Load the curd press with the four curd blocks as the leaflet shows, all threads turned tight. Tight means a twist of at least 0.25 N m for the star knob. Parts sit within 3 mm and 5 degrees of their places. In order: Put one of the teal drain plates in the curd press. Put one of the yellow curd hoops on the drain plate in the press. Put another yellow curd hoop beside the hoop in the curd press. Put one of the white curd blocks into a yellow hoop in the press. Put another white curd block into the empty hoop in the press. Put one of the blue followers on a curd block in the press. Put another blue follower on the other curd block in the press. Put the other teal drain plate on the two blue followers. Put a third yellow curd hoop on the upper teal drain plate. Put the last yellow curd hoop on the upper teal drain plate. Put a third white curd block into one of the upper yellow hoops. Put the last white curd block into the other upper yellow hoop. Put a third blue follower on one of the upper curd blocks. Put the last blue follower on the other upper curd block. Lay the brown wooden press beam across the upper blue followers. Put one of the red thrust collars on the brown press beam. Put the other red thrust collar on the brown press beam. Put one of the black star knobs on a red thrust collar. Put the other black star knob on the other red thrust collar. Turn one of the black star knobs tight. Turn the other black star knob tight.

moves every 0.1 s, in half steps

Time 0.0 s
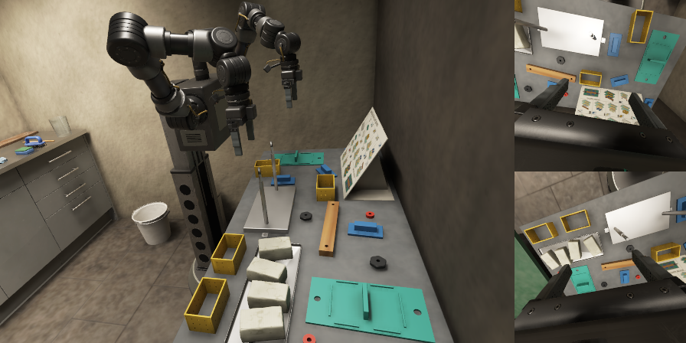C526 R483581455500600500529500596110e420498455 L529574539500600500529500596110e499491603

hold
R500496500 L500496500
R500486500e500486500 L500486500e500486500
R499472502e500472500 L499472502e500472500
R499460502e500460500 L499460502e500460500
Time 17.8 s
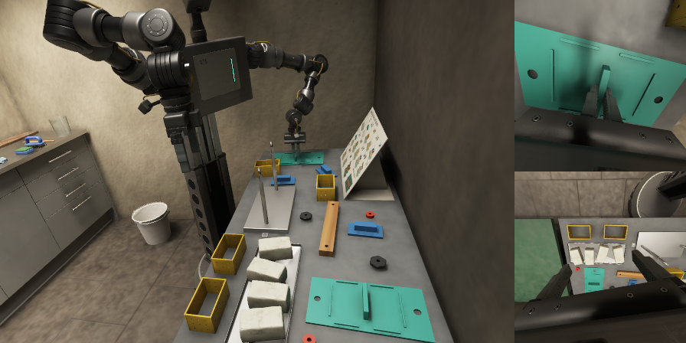C526 R451570416500600500501500600110e395486439 L537666619500600500403500523012e575557656

L511450485
L525434470
L535422453e527456465
L541410440501496498500e534450450
L542404432501488498500e532448437
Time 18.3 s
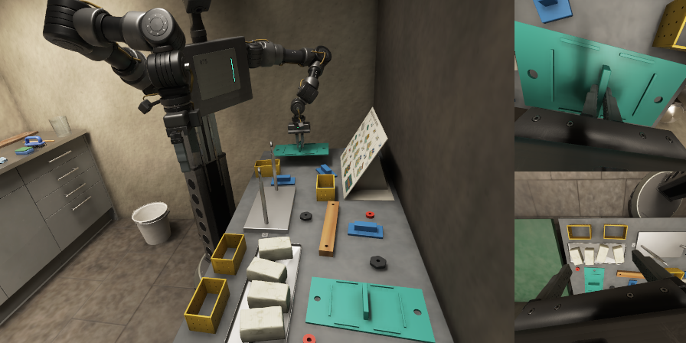C526 R451570417500600500501500600110e395486439 L543649610500600499402500522012e580547651

L537402426502480501500e532444430
L532400418500472500500e529438419
L522402415501466498500e528432408
L511406409501462498500e524426396
L501410403500458500500e513410384
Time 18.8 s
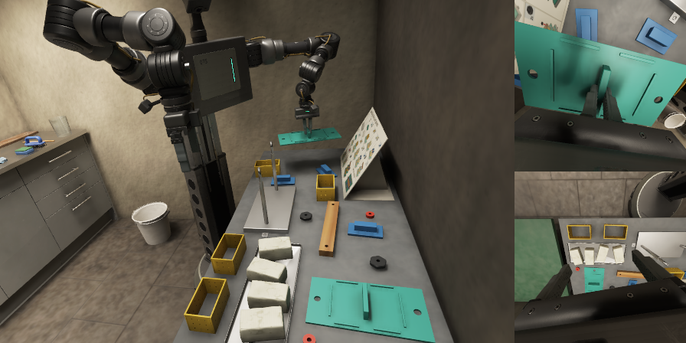C526 R451570417500600500501500600110e395486439 L551624589500600500400500496012e587531631

L490414398500456500500e504408381
L480420396500456500500e491416381
L469428397500454500500e480428382
L460432394500452500500e473432384
L451442395500452500500e467444386
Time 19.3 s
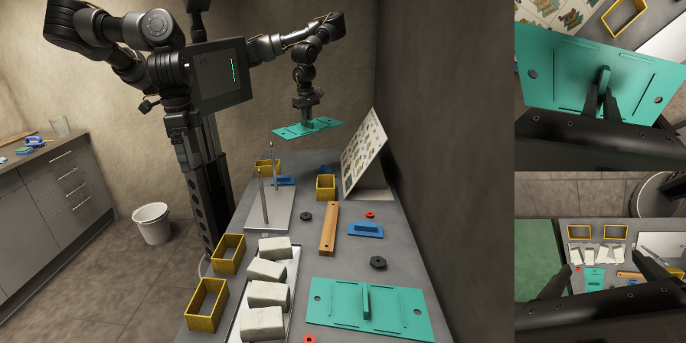C526 R451570416500600500501500600110e395486439 L545604563500600501410500456012e585510600

L444450395498452499500e456452386
L436460396498452499500e448460386
L427470396500452500500e441470386
L420484399499454502500e434488387
L414494404497454501500e430498392
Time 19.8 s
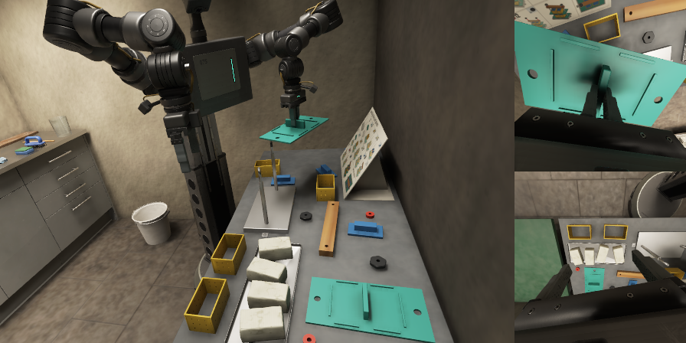C526 R451571416500600500501500600110e395487439 L528595535500600501437501422012e571501570

L410506411498456499500e425508395
L405514413498460499500e418518397
L407518418500464500500e419522408
L416516423500470500500e424520424
L430514432497476501500e431516441
